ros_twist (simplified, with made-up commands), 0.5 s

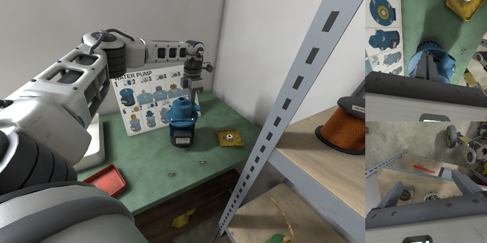R 13 -457 46, 0 0 -100, 0 100 0, 110. L 557 368 187, 0 0 -100, -53 -85 0, 2. Base. Head 39 39. Camera 107 54 519, 60 49 -63, 63 -78 0

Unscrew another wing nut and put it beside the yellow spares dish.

right_twist: {linear: {x: 0.000, y: 0.000, z: 0.000}, angular: {x: 0.00, y: 0.00, z: 0.00}}
right_gripper: {position: 0.110}
left_twist: {linear: {x: -0.002, y: -0.083, z: 0.092}, angular: {x: 0.01, y: 0.01, z: -0.05}}
left_gripper: {position: 0.000}
cmd_vel: {linear: {x: 0.000, y: 0.000}, angular: {z: 0.000}}
head: {pan: 0.00, tilt: 0.00}
